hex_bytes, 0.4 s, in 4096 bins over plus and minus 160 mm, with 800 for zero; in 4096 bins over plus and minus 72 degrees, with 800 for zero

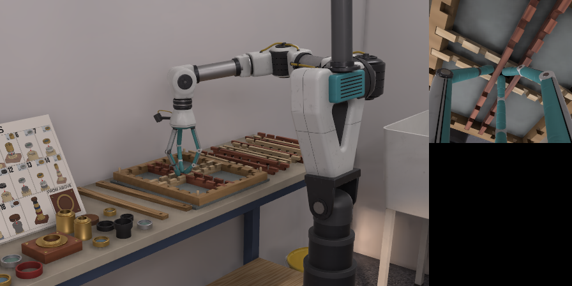R -97 649 2046, 0 100 -3, 69 2 72, 13, tips 0 -21 199, 9 5 198, -6 5 198. Base. Camera 689, 0 26 97, 100 0 0

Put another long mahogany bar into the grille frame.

7FA80C7247F280D800EC28008347FF8008008007EE80480B800800800
